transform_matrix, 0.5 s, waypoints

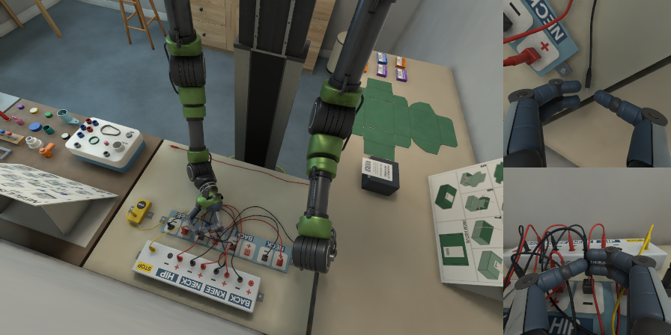R 506 -50 67, 100 8 -1, 8 -100 3, 0, tips 0 -8 126, 12 8 131, -12 9 130. L 460 302 45, 1 0 -100, -78 62 0, 17, tips 0 18 129, 12 -16 131, -12 -16 131. Base. Camera 664 124 810, -52 -10 -85, -28 96 6
right matrix: 0.007 0.081 0.997 0.506 0.030 -0.996 0.080 -0.050 1.000 0.030 -0.010 0.067; gripper: 0.000; thumb: 0.000 -0.008 0.126; index: 0.012 0.008 0.131; middle: -0.012 0.009 0.130
left matrix: -0.621 -0.783 0.006 0.460 -0.783 0.621 0.004 0.302 -0.007 -0.002 -1.000 0.045; gripper: 0.017; thumb: 0.000 0.018 0.129; index: 0.012 -0.016 0.131; middle: -0.012 -0.016 0.131
base: 0.000 0.000 0.000

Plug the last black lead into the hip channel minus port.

right matrix: -0.007 0.079 0.997 0.509 0.009 -0.997 0.079 -0.049 1.000 0.009 0.007 0.059; thumb: 0.000 0.008 0.114; index: 0.012 -0.009 0.119; middle: -0.012 -0.007 0.119
left matrix: -0.621 -0.783 0.006 0.460 -0.783 0.621 0.004 0.302 -0.007 -0.002 -1.000 0.044; thumb: 0.000 0.018 0.130; index: 0.012 -0.017 0.131; middle: -0.012 -0.017 0.131
